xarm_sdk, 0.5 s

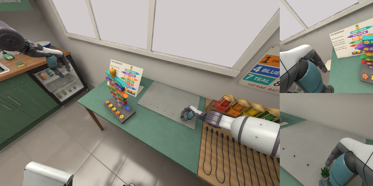R 620 -255 46, 1 43 -90, 100 -5 -1, 23, tips 21 27 154, 22 88 155, 8 54 93. L 511 569 437, 0 0 -100, -98 -18 0, 26, tips 22 -26 153, 22 -90 155, 9 -55 93. Base. Head 12 46. Camera 133 18 751, 68 15 -71, 22 -98 0
right.set_servo_cartesian([620.3, -254.6, 46.4, -179.1, -25.4, 86.9])
right.set_gripper_position(168)
right.move_thumb(21.3, 27.4, 153.6)
right.move_index(22.0, 88.4, 155.2)
right.move_middle(8.4, 54.2, 92.9)
left.set_servo_cartesian([510.5, 568.6, 437.5, 179.8, -0.1, -79.7])
left.set_gripper_position(185)
left.move_thumb(21.5, -26.2, 152.9)
left.move_index(22.2, -90.4, 154.9)
left.move_middle(8.6, -54.5, 92.6)
base.move(0.0, 0.0, 0.0)
head.move(12.5, 45.6)

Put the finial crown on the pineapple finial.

right.set_servo_cartesian([620.0, -250.8, 36.8, -179.3, -25.5, 86.9])
right.set_gripper_position(167)
right.move_thumb(21.2, 27.5, 153.7)
right.move_index(21.8, 88.3, 155.1)
right.move_middle(8.3, 54.6, 93.5)
left.set_servo_cartesian([510.2, 568.3, 438.1, 179.9, -0.1, -79.7])
left.set_gripper_position(183)
left.move_thumb(22.0, -26.1, 153.0)
left.move_index(22.3, -90.5, 154.5)
left.move_middle(8.6, -54.7, 92.7)
base.move(-0.1, 0.0, 0.0)
head.move(12.4, 45.6)
